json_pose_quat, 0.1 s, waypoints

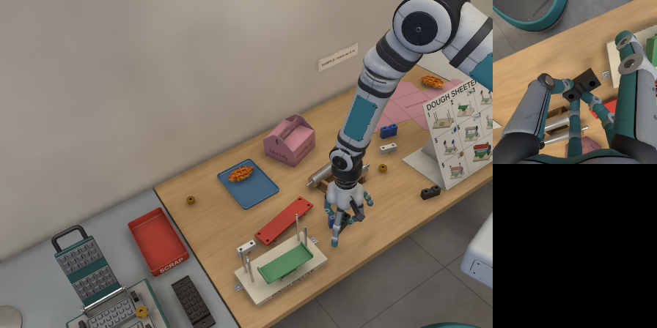R 511 53 872, 0 0 -100, 100 2 0, 17, tips 0 -17 145, 90 -30 144, 9 13 146, -9 13 146, -90 -29 145. Base. Camera 85 705 1846, 57 -45 -69, -71 -70 -13
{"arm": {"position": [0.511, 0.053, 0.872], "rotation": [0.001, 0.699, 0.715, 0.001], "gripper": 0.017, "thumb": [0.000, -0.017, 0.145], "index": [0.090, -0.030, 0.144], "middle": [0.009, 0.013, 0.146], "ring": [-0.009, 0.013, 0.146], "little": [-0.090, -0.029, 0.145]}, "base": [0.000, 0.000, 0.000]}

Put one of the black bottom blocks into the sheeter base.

{"arm": {"position": [0.525, 0.067, 0.892], "rotation": [0.001, 0.600, 0.800, 0.000], "gripper": 0.002, "thumb": [0.000, -0.002, 0.136], "index": [0.091, -0.030, 0.144], "middle": [0.003, 0.000, 0.139], "ring": [-0.004, 0.002, 0.139]}, "base": [0.001, 0.000, 0.000]}
